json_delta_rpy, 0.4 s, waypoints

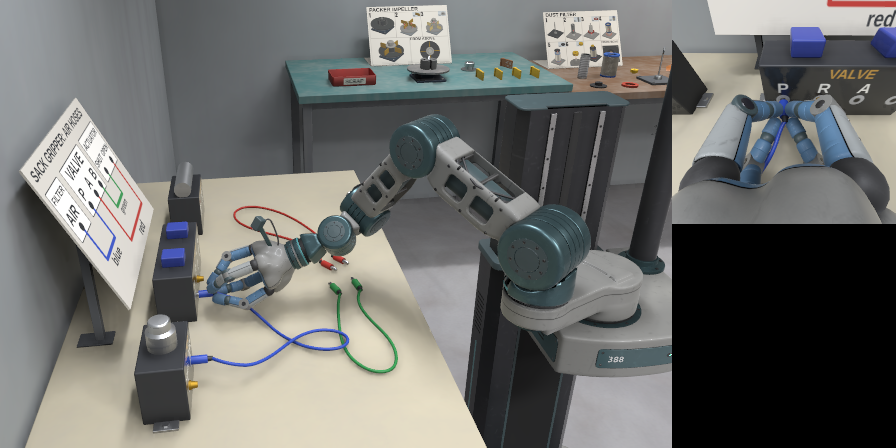R -146 -687 55, 0 -93 -37, -71 26 -65, 14, tips 0 -15 157, 15 0 157, 0 18 158, -18 0 158. Base. Camera 970 -612 747, -88 13 -45, 15 99 0

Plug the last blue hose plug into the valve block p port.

{"arm": {"position": {"x": -0.3, "y": -11.6, "z": 5.4}, "rotation": {"roll": -0.7, "pitch": 0.0, "yaw": -0.3}, "grip": 0.00, "thumb": {"thumb_x": 0.0, "thumb_y": -0.1, "thumb_z": 0.8}, "index": {"index_x": 0.7, "index_y": 0.0, "index_z": 0.1}, "middle": {"middle_x": 0.0, "middle_y": -6.2, "middle_z": -1.7}, "ring": {"ring_x": 5.5, "ring_y": 0.0, "ring_z": -1.9}}, "base": {"forward": 0.2, "left": 0.0, "turn_left": 0.0}}
